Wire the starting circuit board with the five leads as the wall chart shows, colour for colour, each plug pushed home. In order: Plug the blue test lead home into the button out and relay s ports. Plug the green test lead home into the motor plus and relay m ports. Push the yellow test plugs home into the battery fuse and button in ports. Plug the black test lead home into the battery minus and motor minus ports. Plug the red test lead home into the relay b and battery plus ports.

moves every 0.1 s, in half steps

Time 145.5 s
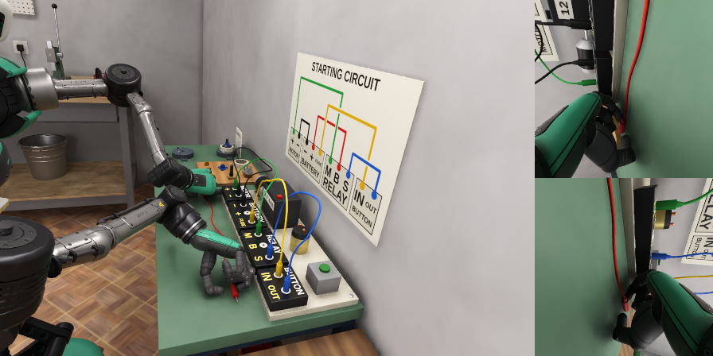C524 R493619371522567429596499529012t516529606i517567608m506544574r490541566l479539560e433563318 L460619471477567571405500468012t516472606i517433608m506457574r490460566l478461559e401544490

R495510504499516503500
Ri501494500 L497508499501498502500
R497512499 Li501506500
Ri501494499
Rt501501500i501494499 Lt501504500i501506500
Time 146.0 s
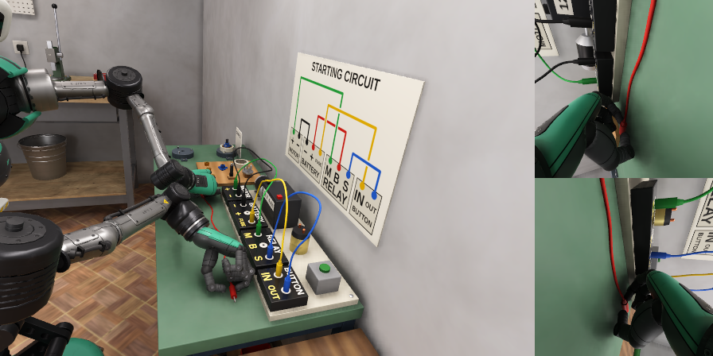C524 R493618371520567429597498526007t517533606i517565609m506544574r490541566l479539560e434564321 L459619470475566570406501465007t517468606i518436608m506457574r490460566l478461559e402545487

Rt501502500i501494499 Li501506499
Li501506499
Rt501502500i501494499 Li501506499
Rt501502500
Li500505500
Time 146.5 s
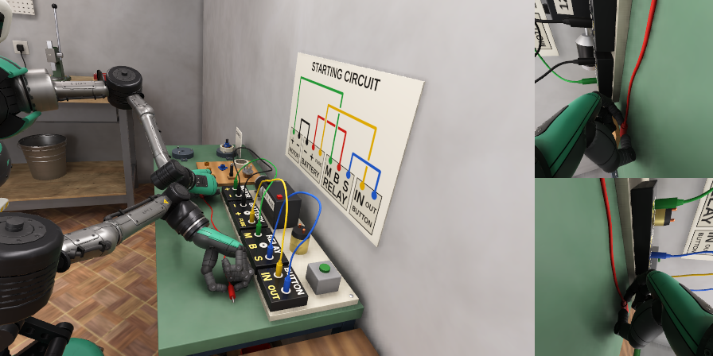C524 R493618371520567429597498526003t517535606i518563608m506544574r490541566l479539560e434564321 L459619470475566570406501465008t517471606i518440608m506457574r490460566l478461559e402545487

Rt501502500i501494500 Li500505500
Rt501499500
Rt501497500 Li501506499
Ri501494499
hold
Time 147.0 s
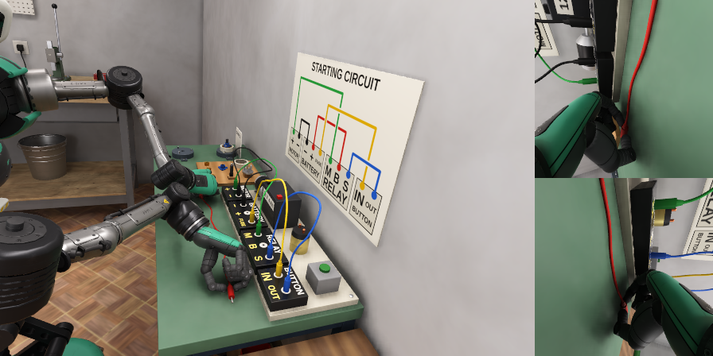C524 R493618371520567429597498526004t518533606i518561608m506544574r490541566l479539560e434564321 L459619470475566570406501465007t517472606i518443608m506457574r490460566l478461559e402545487

Ri501494499 Li501505500
hold
Ri501494500 Li501505500
Lt500499500i500502499
Lt500495499i500504498m500500499r500499499l501500499
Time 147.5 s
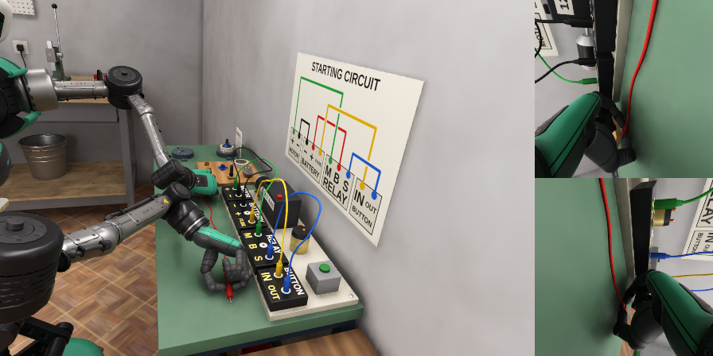C524 R493618371520567429597498526003t518532606i518558609m506544574r490541566l479539560e434564321 L459619470475566570406501465006t517471606i519445608m506457574r490460566l478461559e402545487

Ri501494499 Lt500492497i501507496m500500497r500500497l501500497
Lt501492497
Ri501494499 Li502508497m500500497r500500497
Ri500499499 Lm500500497r500500497l501499497
Rt500503499i501497498l500500499 Lt501495497m500500497
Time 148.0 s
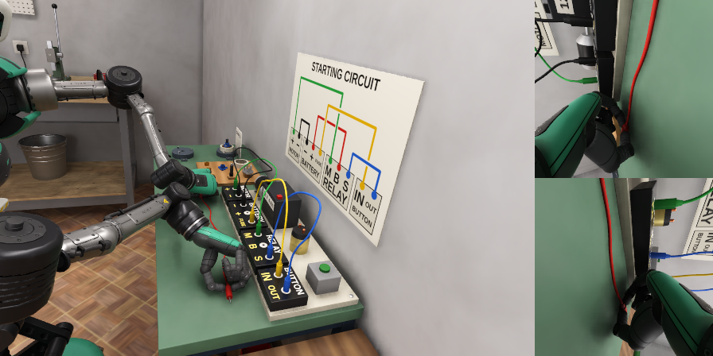C524 R492618371520567429597499526003t518532606i518557608m506544574r490541566l479539560e434564321 L459619470475566570406501465001t518466606i520445608m506457569r491460561l479461555e402545488

Rt500506498i501494497m500500497r500500497l500500497 Li500509496m500500497r499500497
R498512496t501508497i502491496 Lm500500497r499500497l500500498
R499506498 L500506500
R498496496m500500497r499500497l501501497 L499496503m500500497r500499498l500500498
R499484498m500500497 L499482503
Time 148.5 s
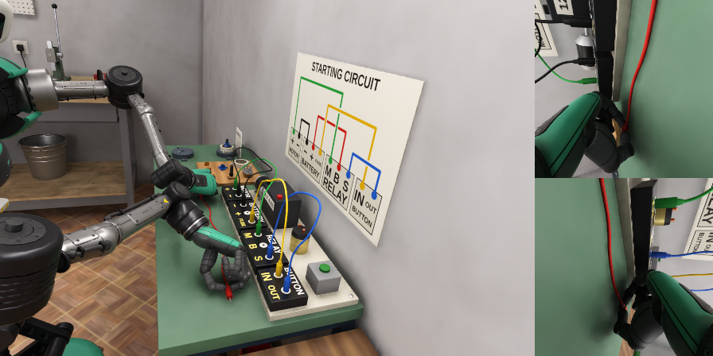C524 R492618371519567428597500526001t518534606i520556608m506544570r490541562l479540556e434564321 L459619470474566570406500466001t518467607i519445608m506457565r490460558l479460552e402545488

R499474498r500500497 L501470502t501497497i502508496m500499498r500499499l500499499
R498476501t500505498i500494497m500500497r500501497l500500498 L500476500t499499498i501506497m500499498r500499499
Rt500502498i500496498m501500497l500500498 Lt499500498i501505497m500499499r500498499
Rr500501498 Lm500500501l500499500
Rm500501498l500501499 Lr500499500
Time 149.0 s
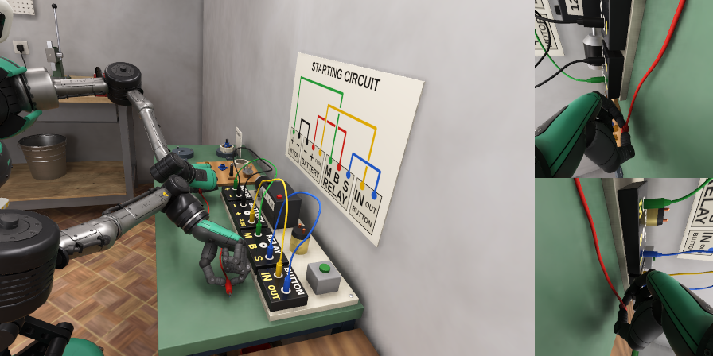C524 R492614371519567428597500526001t518534606i519556608m507544565r490541558l479540553e434562320 L459615470475566570406500466002t518468606i519446608m506456564r490458557l478459552e401543489

Rr500501499 L500500500l500500501
hold
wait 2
R500498500t501505498i501494497 L500498500t500496498i501506497r499500501
R500494500t500506497i501493496 L501496497498500501500t500495497i501507496r499500500l500500499
R499488503505502502500t500507497i501492496m500500499r499501499l500501499 L500490496495500498500t500494497i501508496m500499499r500499499l500499499
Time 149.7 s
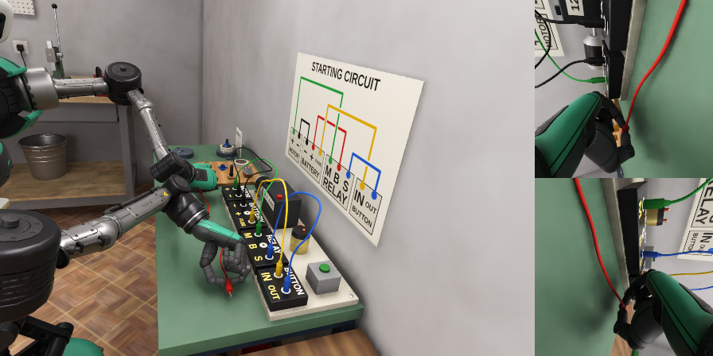C524 R492614371519567428597500526001t518534606i519556608m506545564r490542558l479541552e434562320 L459615470474566570406500466002t518467607i519445608m506456564r490458558l478459552e401543489

R498484505512504503500 L500484496489498496500i502509496
R499478507522508506500r500501498 L502478495479496492500i502509495
R499472507531516506500 L504474494471492488500
R499464509540526507500 L506470493462488483500
R500460511544532507500e498492490 L508466492457484481500
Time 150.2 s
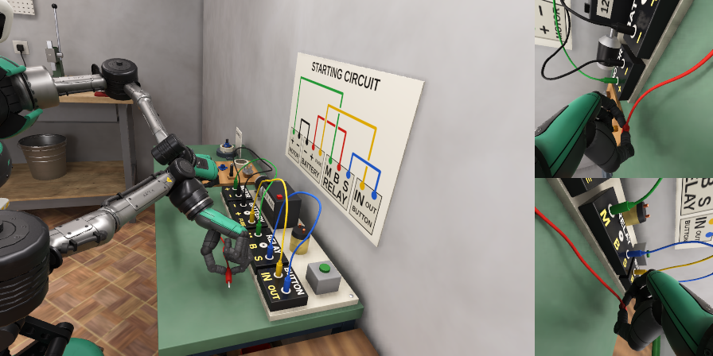C524 R492608373509582443599500515001t518534606i518556608m506545564r490543556l478542551e433561317 L460610468477581554408500461002t518467607i520445608m506455563r490457556l478458551e396541495

R503456512547538504500e498492490 L508462492456482478500
R503454512550540500500e498496490 L508460492455480476500
R503456512549542498500e495502489 L507460491457480475500
R504456514550542494500e495504489 L509460492459480474500
R503456516548542490500e495506489 L509462490460480472500
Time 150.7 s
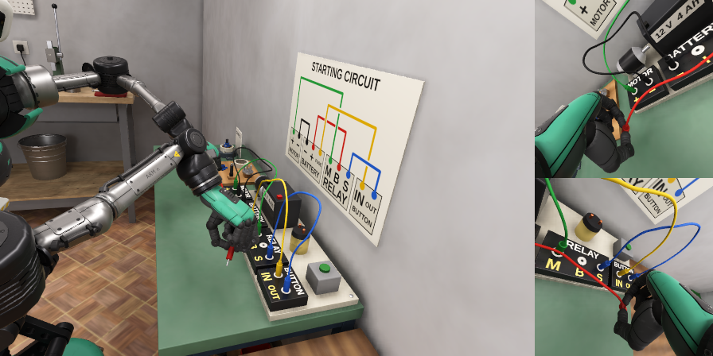C524 R492598378497599484598500479001t518534606i518556608m506545564r490543556l478542551e433560315 L463600464490598515416500446002t518467607i520445608m506455563r490457556l478458551e386540504

R502460519546542487500e496508491 L509464490460480472500
R504462524545542483500 L512464488461480469500
R504468531545542478500 L515466485462480468500
R503478538544542475500 L516470482464480467500
R505486541541542474500 L519474479465480465500
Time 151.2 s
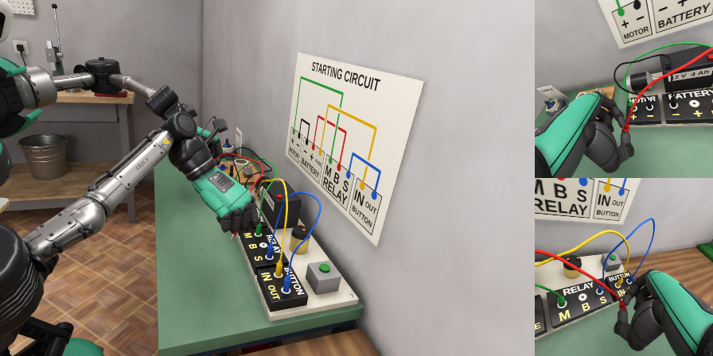C524 R494589387516596522583500444001t518534606i518556608m506545564r490543556l478542551e432564314 L468591459518597481427500431002t518467607i520445608m506455563r490457556l478458551e378542510

R508498544538542471500 L522482475465480465500
R510508544536542467500 L525490472467480464500
R517520539530542468500t501508496i502491496m500500499 L529496470472478466500
R522526530523542473500i501492496e503526547 L528502468479480472500
R526530519515538478500e503518549 L527508471487482480500
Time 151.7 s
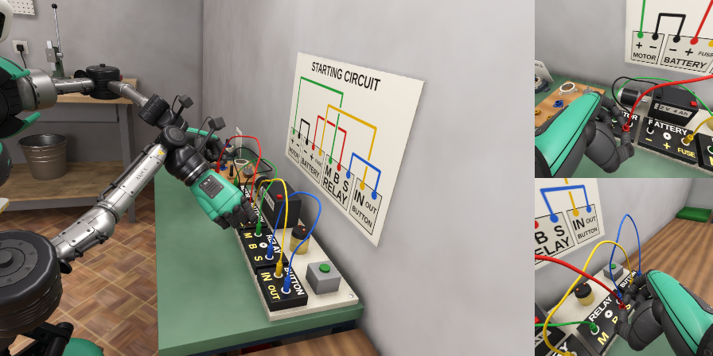C524 R499591397551579535556500417001t518534606i519556609m506545563r490543556l478542551e432572324 L475588451549579464441499419002t518467607i520445608m506455563r490457556l478458551e378548510

R527530512509532485500e503514547 L527514476492484486500
R524530509504524494500e502512540 L522518484495488493500
R518526507501516497500e501508532 L515522494499492498500
R513522505500508500500 L509520501
R511516504 L505516502
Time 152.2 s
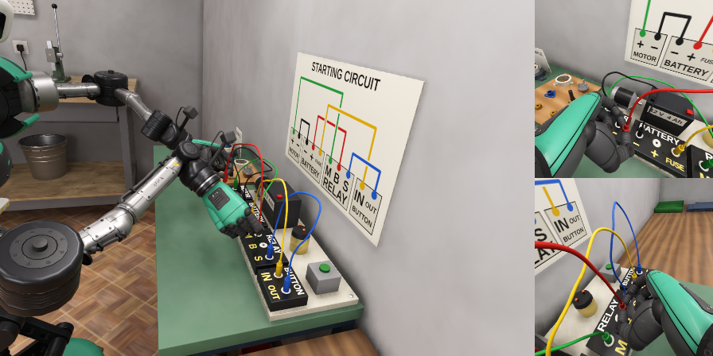C524 R505598399562574527539500408001t518534607i518556609m506545563r490543556l478542551e433575333 L481592448557574466449500414002t518467607i520445608m506455563r490457556l478458551e384551506

R507512501 L503512503
R504506500 L503506501
hold
L499500498
hold
hold
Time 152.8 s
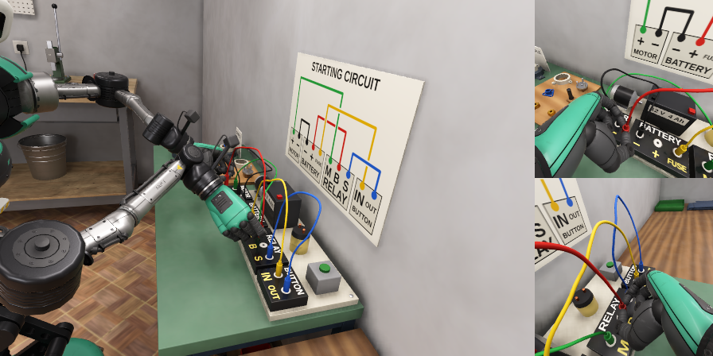C524 R506600400562574527539500408001t518534607i518556609m506545563r490543556l478542551e433575334 L481594448557574466449500414002t518467607i520445608m506455563r490457556l478458551e384551506

hold
hold
R507504501494500496500
R514506503490500491500
R514506503491500493500
R509508501
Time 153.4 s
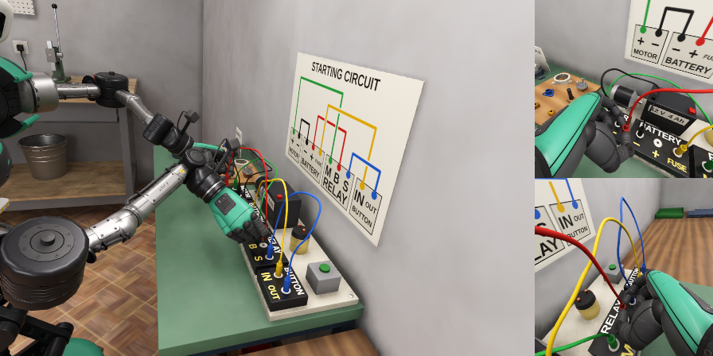C524 R509601400565573522539493408001t518534607i518556609m506545563r490543556l478542551e433575336 L481594448557574466449500414002t518467607i520445608m506455563r490457556l478458551e384551506

R504514500
R500520500
R498516501
hold
Rt501509495i502491495
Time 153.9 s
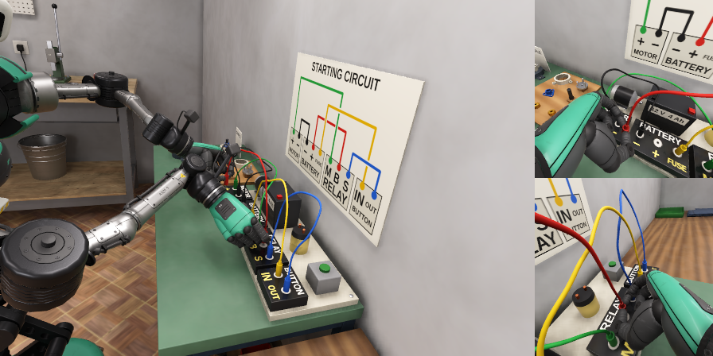C524 R509604400565573522539493408001t518534606i518556609m506545563r490543556l478542551e432576336 L481594448557574466449500414002t518467607i520445608m506455563r490457556l478458551e384551506

Rt501511494i502489494
Rt501512493i503488492
R500502500i503488493
R500508500t500508496i502492496l500500499
R500514500
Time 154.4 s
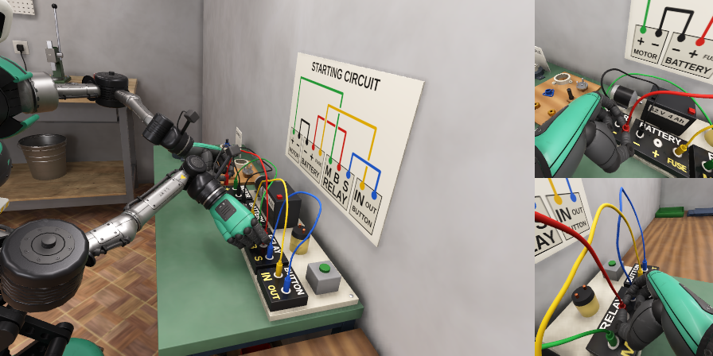C524 R509605400565573523539493408001t519534606i519556609m506545563r490543556l478542551e432576336 L481594448557574466449500414002t518467607i520445608m506455563r490457556l478458551e384551506

R500514500t500509495i502491495
Rt500506497i501494497
Rt500501500i500499500l500500501
R501502497t500499500i499501500
R501496497t500498500i499502500
R503492501503500501500t500497500i499502500
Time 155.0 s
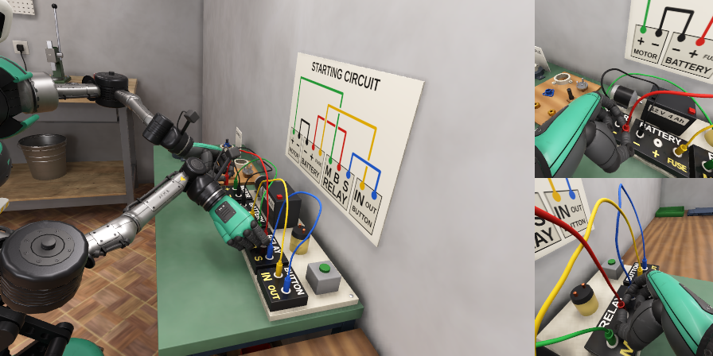C524 R509606400565573522539493408003t519533606i519557609m506545563r490543556l478542551e432577336 L481594448557574466449500414002t518467607i520445608m506455563r490457556l478458551e384552506

R502488506509500505500t500497501i499503500
R501488506511500506500t500494500i499508499m500499503r500498502l501499502
Rt499496500i499508499m500499506r500499504l501499503
Rt499499499i499505499m500500507r500498507l501498505
Rt499501500i500502500m500500506l500499503
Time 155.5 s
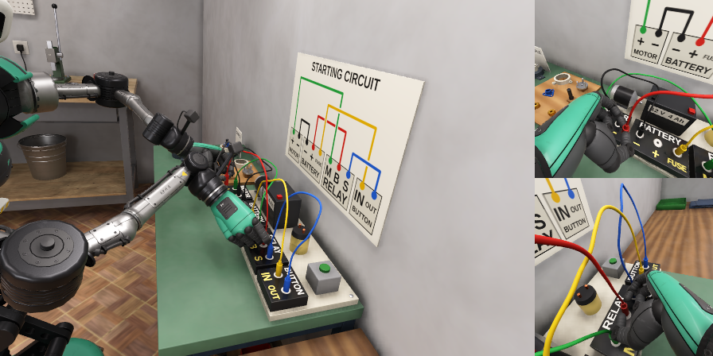C524 R509604401562573527540500408011t518527606i518564607m506544568r490542560l478541554e432577336 L481594448557574466449500414002t518467607i520445608m506455563r490457556l478458551e384551506

Rm500500506r500500504l501498503
R501498497t500504500i501496500r500499504l501499504
R504490498501500502500t500505500m500500503e504488498
R504486498i500495500
Rt500503500i500495500
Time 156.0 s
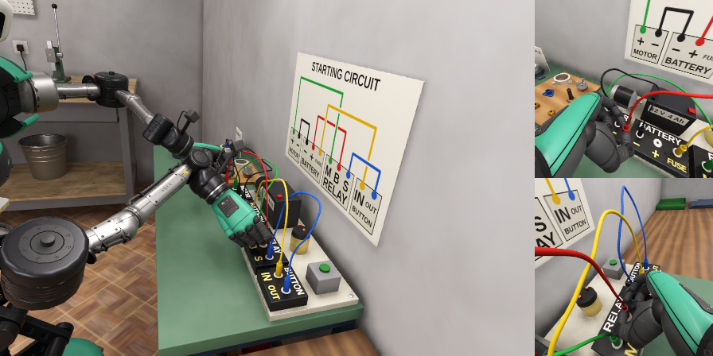C524 R510602401562574527539500408004t517533606i518560608m506544574r490540566l479539559e433575336 L481594448557574466449500414002t518467607i520445608m506455563r490457556l478458551e384551506

Rt500502500i500495500
Rt500502500i501495500
Rt500502500i501495500
R500500500t500503500i501495500
R500502500t500500499i500499499
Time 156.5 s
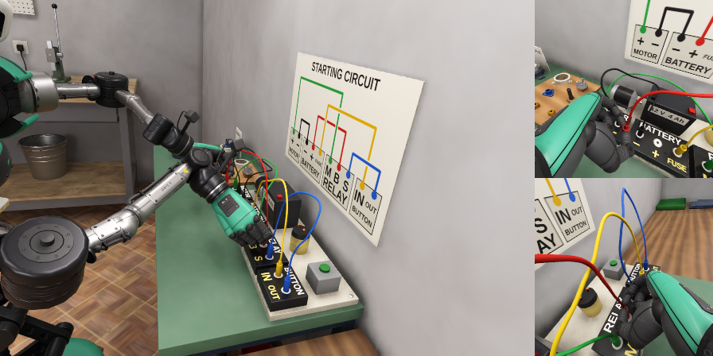C524 R510602401562574527539500408000t518535607i519554609m506544574r490540566l479539560e433575336 L481594448557574466449500414002t518467607i520445608m506455563r490457556l478458551e384551506

R500506500t500503497i500497497m500500498r500500498l500500499
R500512500t501507495i501494495m500500497r500500497l500500497
R500516500l501500497
R500526500t501508496i502493497m500500497r500500497
R501534502i501493498m500500497r500500497l501501497
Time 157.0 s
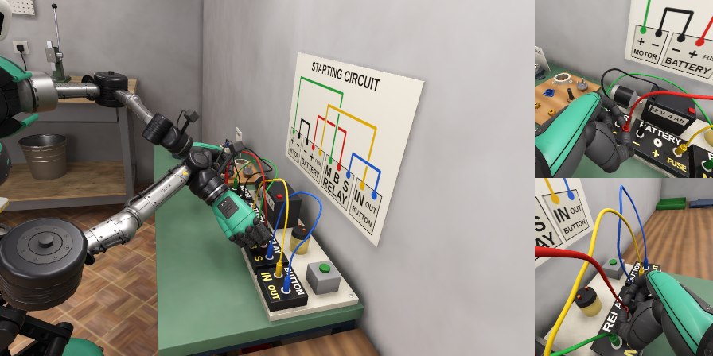C524 R510603400562573527539500408000t519534607i520554606m506544571r490540563l479539557e432576336 L481594448557574466449500414002t518467607i520445608m506455563r490457556l478458551e384551506

R501534502i500494499m500500497
R499528503i500494499m500500497r500500497
Rm500500497r500500497l500500498
hold
R500528504m500500497r499501498l500500498
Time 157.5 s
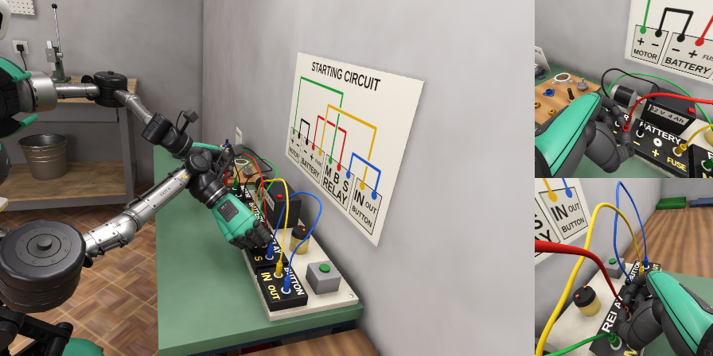C524 R510604400563573527539500408000t520534606i520553604m506544566r491540558l479540553e432577336 L481594448557574466449500414002t518467607i520445608m506455563r490457556l478458551e384551506

hold
hold
Rm500501498r500501499l500501499
hold
R500520504t499506497i500496501m500501500r500501500l500501500
R500508504t498501499i499503502m500499505r500499504l500499502
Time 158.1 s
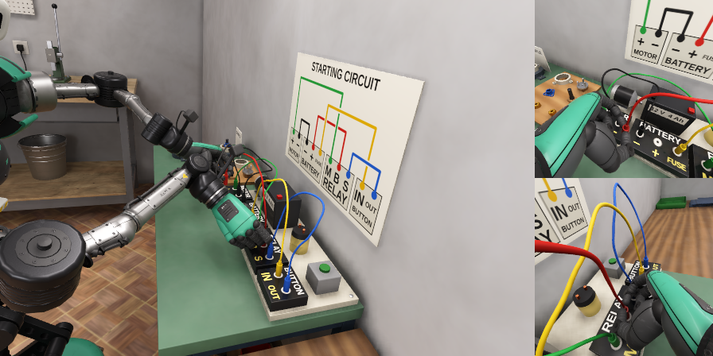C524 R510604400563573527539500408000t520534606i520553605m506545563r490541557l478541552e432577336 L481594448557574466449500414002t518467607i520445608m506455563r490457556l478458551e384551506

R500492504t498497500i499509503m500499510r500499507l500499505
R497478503t498495500i499511503m500499509r500499507
R482460493499496498500i498511503m500500506e506484478 L504498489500494500500
R457450477499488498500i497507501m500500503l500500502 L509498475499486498500
R448460455500474500500i498502500r500500502 L517498458500470500500
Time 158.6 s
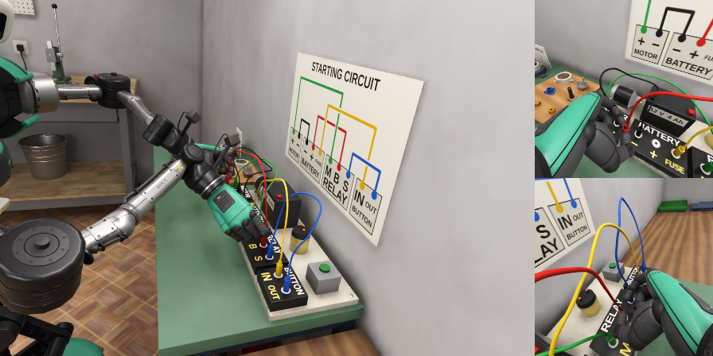C524 R506598399561574529543500410010t518530606i518566608m506544574r490540565l478540557e433574331 L482594446559574468453500412002t518467607i520445608m506455563r490457556l478458551e387552504

R452476434501460502500i500499500l500500502 L525498448500454500500
R469490418500450500500 L529500440500446500500t501494496i501510494m500500499e593500393
R484494411500446500500i500498500 L529504440500444500500t501492495i502512493e586488380
R493496429500444500500t500501500l501500501 L531512456500444500500t501494496i502510494r499500499l500500499e572480378
R497498453500446500500 L536522478500444500500t500492495i502512493e554488383
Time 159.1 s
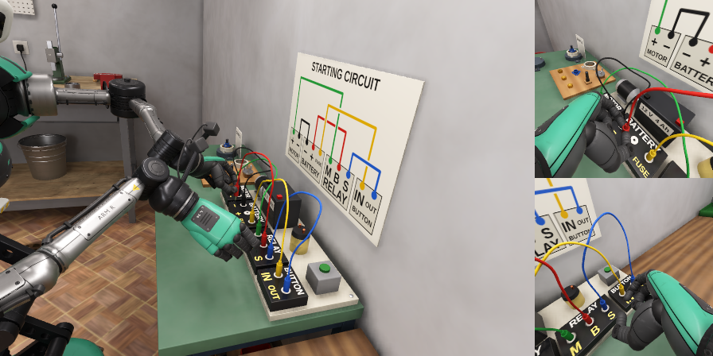C524 R498594381544574551576500435009t518529606i517564608m506543574r490540566l478540559e421571298 L490595434567574497496499400002t518467607i519446609m506455563r490457556l478458551e408550478

R499498477500454500500 L531526496500454500500t501490494i503513492
R501498491500464500500l500499501 L520522502500470500500t501489493i502514490l501500500
R500498500500478500500 L509514505500486500500t501488493i502515490
L503506503t500493495i502511493
R500498500502498499500 Lt500495496i502509495
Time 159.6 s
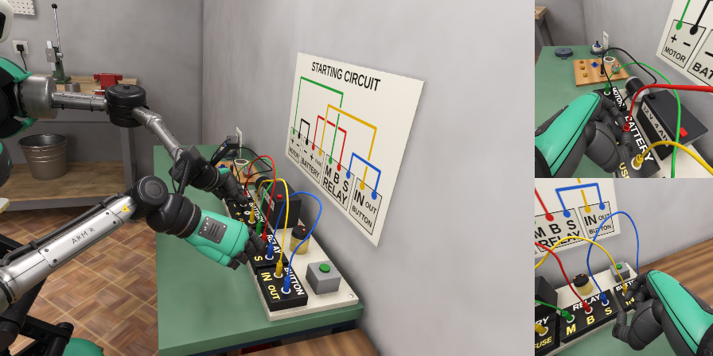C524 R497594379529574561591500458008t518530606i518564608m506543574r490540566l479539560e415567289 L494600434566574513520499402002t518467608i519446609m506455562r489457556l478458551e412552464

hold
hold
Li500509494
hold
L503502503503500501500
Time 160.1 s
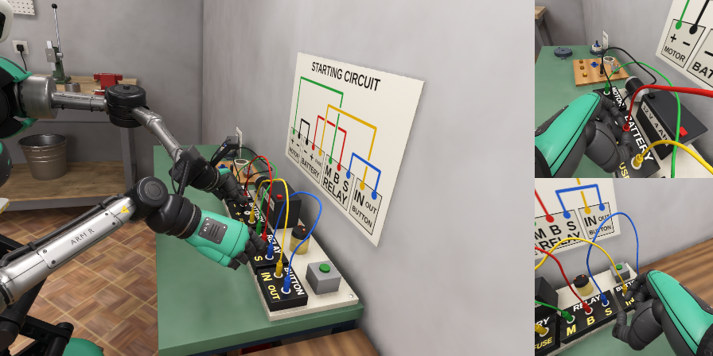C524 R497594379529573561591500458008t518530606i518564608m506543574r490540566l479539560e414567288 L494600434566574513520499402002t518467607i519446609m506455562r489457556l478458551e412552464

L509506505505500502500
L511512506505500502500
L508514503
L503518501
R498500501 L500522500
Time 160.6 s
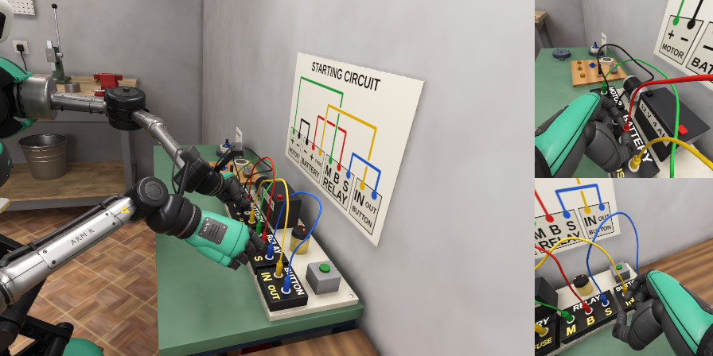C524 R497594379529573561591500458008t518530606i518564608m506543574r490540566l479539560e414567288 L496603435565574515520503402002t519467607i519446609m506455562r489457556l478458551e413553462

L500516500
Lt499494496i502510494
Lt499492495i502511493
Lt500491494i503513492
L500502500t500489493i503514490
